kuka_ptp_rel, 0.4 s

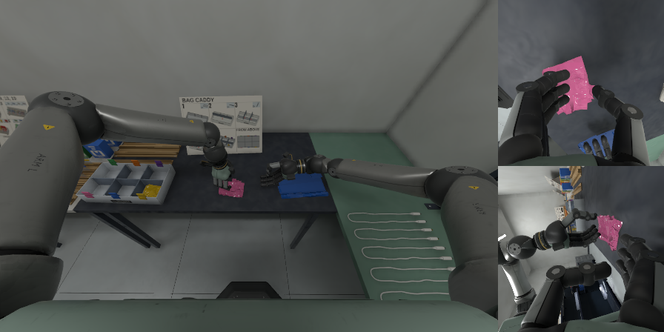R joints 72 43 -110 79 6 49 -116, 579 -53 880, 0 98 -21, 0 -21 -98, 21, tips 0 27 111, 23 66 147, 0 66 146, -23 65 147. L joints 98 22 -122 92 -53 -3 -40, 588 100 809, 19 -7 -98, 92 -35 21, 34, tips 0 27 145, 23 -26 147, 0 -25 146, -23 -26 147. Torso joints 706. Base. Head 0 49. Camera 134 -1 1429, 66 0 -76, 0 -100 0

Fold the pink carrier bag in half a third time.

R: PTP_REL {A1 -0.06, A2 -0.05, A3 0.00, A4 -0.09, A5 0.02, A6 0.03, A7 -0.02}
R: GRIP(20.2)
L: PTP_REL {A1 1.60, A2 -2.08, A3 -1.79, A4 -0.87, A5 3.19, A6 3.81, A7 -12.40}
L: GRIP(35.0)
